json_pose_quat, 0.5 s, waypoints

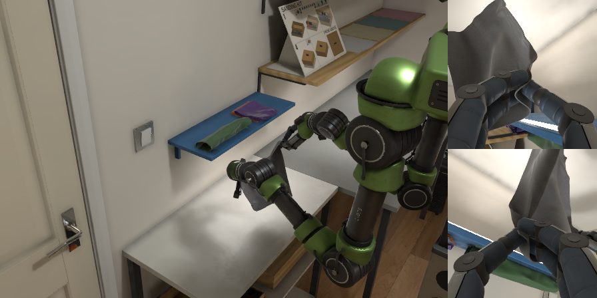R 521 -116 337, 64 11 -76, -55 76 -35, 0, tips 0 -5 146, 12 4 147, -12 4 148. L 576 44 254, 39 -67 -63, 90 42 11, 0, tips 0 7 146, 12 -3 147, -12 -4 148. Camera -189 1071 1093, 55 -67 -50, -76 -64 1
{"right": {"position": [0.521, -0.116, 0.337], "rotation": [0.340, -0.338, 0.875, -0.066], "gripper": 0.000, "thumb": [0.000, -0.005, 0.146], "index": [0.012, 0.004, 0.147], "middle": [-0.012, 0.004, 0.148]}, "left": {"position": [0.576, 0.044, 0.254], "rotation": [0.389, 0.505, 0.747, -0.189], "gripper": 0.000, "thumb": [0.000, 0.007, 0.146], "index": [0.012, -0.003, 0.147], "middle": [-0.012, -0.004, 0.148]}}

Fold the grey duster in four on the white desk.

{"right": {"position": [0.490, -0.159, 0.310], "rotation": [0.354, -0.286, 0.890, -0.018], "thumb": [0.000, 0.009, 0.140], "index": [0.012, -0.006, 0.143], "middle": [-0.012, -0.008, 0.143]}, "left": {"position": [0.591, -0.002, 0.273], "rotation": [0.332, 0.612, 0.712, -0.098], "thumb": [0.000, -0.007, 0.139], "index": [0.012, 0.006, 0.143], "middle": [-0.012, 0.007, 0.143]}}
